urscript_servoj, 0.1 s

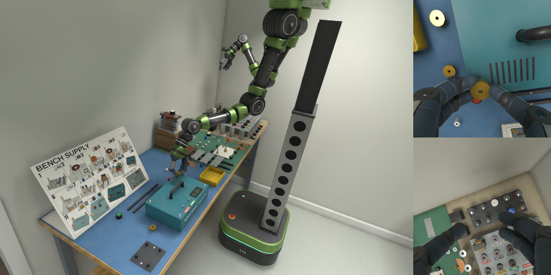R joints 17 12 128 48 -110 110, 534 -265 1243, 37 -4 -93, -26 -96 -6, 42, tips 0 -30 145, 12 29 147, -12 29 146. L joints 55 6 77 -19 -47 -151, 329 628 897, -2 0 -100, 24 97 -1, 15, tips 0 16 145, 12 -15 147, -12 -17 146. Torso joints 828. Base. Camera -145 1382 1556, 37 -81 -46, -88 -46 9
servoj([0.2904, 0.2083, 2.2265, 0.8304, -1.9172, 1.9184]) # right
rq_move(171) # right
set_thumb([0.000, -0.030, 0.145]) # right
set_index([0.012, 0.029, 0.147]) # right
set_middle([-0.012, 0.029, 0.146]) # right
servoj([0.9646, 0.1044, 1.3440, -0.3351, -0.8245, -2.6307]) # left
rq_move(224) # left
set_thumb([0.000, 0.016, 0.145]) # left
set_index([0.012, -0.015, 0.147]) # left
set_middle([-0.012, -0.017, 0.146]) # left
set_torso([0.828])
set_base([0.000, 0.000, 0.0000])

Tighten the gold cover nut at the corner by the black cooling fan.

servoj([0.9815, 0.0919, 1.3574, -0.2555, -0.7866, -2.7463]) # left
rq_move(254) # left
set_thumb([0.000, 0.006, 0.141]) # left
set_index([0.012, -0.007, 0.144]) # left
set_middle([-0.012, -0.010, 0.143]) # left
set_base([0.000, 0.000, 0.0001])
